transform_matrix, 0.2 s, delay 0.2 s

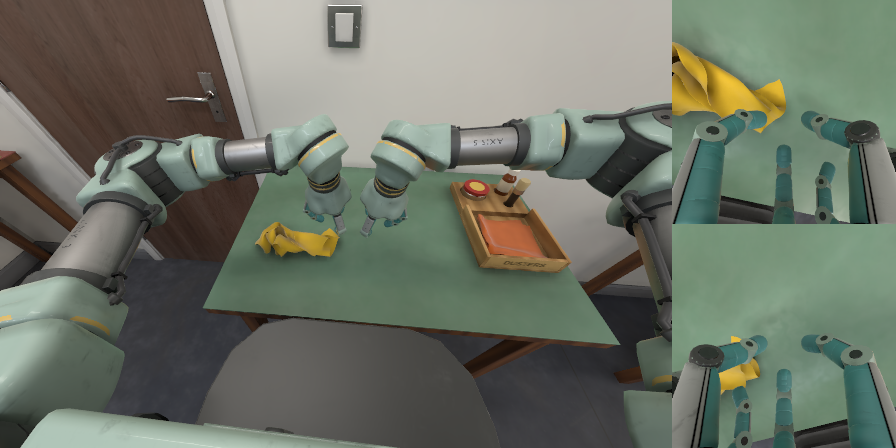R 504 -46 106, 29 5 -95, -82 -49 -28, 42, tips 0 -29 146, 26 15 147, -25 15 147. L 505 56 105, 29 -6 -96, 82 -50 28, 42, tips 0 30 146, 25 -15 147, -25 -14 147. Base. Head 5 47. Camera 106 11 520, 67 6 -74, 9 -100 0
right matrix: 0.486 -0.823 0.293 0.504 -0.868 -0.494 0.051 -0.046 0.103 -0.279 -0.955 0.106; gripper: 0.042; thumb: 0.000 -0.029 0.146; index: 0.026 0.015 0.147; middle: -0.025 0.015 0.147
left matrix: 0.497 0.818 0.289 0.505 0.863 -0.502 -0.063 0.056 0.094 0.281 -0.955 0.105; gripper: 0.042; thumb: 0.000 0.030 0.146; index: 0.025 -0.015 0.147; middle: -0.025 -0.014 0.147
base: 0.000 0.000 0.000
head: 0.095 0.821

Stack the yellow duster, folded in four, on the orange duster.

right matrix: 0.486 -0.823 0.293 0.504 -0.868 -0.494 0.053 -0.047 0.101 -0.280 -0.955 0.105; thumb: 0.000 -0.030 0.146; middle: -0.025 0.015 0.146
left matrix: 0.497 0.818 0.290 0.505 0.863 -0.502 -0.060 0.055 0.096 0.280 -0.955 0.106; thumb: 0.000 0.029 0.146; middle: -0.025 -0.015 0.147
base: -0.001 0.033 -0.001
